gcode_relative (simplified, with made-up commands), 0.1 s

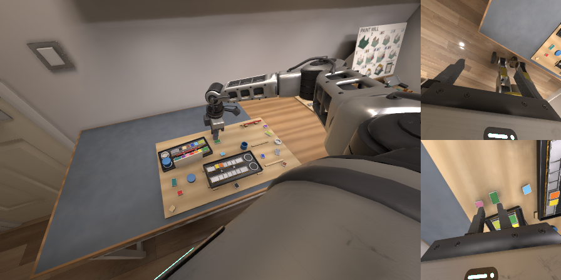R 452 -304 56, 0 0 -100, -94 35 0, 28. L 300 300 321, 0 0 -100, 0 -100 0, 110. Base. Head -34 50. Camera 104 -43 534, 53 -36 -77, -56 -83 0

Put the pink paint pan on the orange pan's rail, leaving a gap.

T1 G91 G1 X8.0 Y-3.2 Z-0.5
